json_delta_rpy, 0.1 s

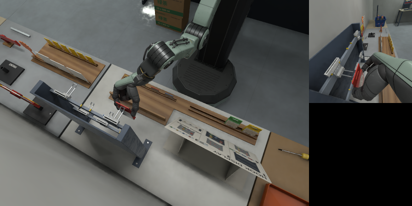R 830 -71 321, 62 21 -75, 4 -97 -23, 36, tips 20 19 149, 20 93 150, 8 54 76, -13 52 67. Base. Camera 972 217 997, -30 -28 -91, -53 85 -8

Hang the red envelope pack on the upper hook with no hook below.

{"arm": {"position": {"x": 6.2, "y": 0.4, "z": -2.1}, "grip": 0.18}}
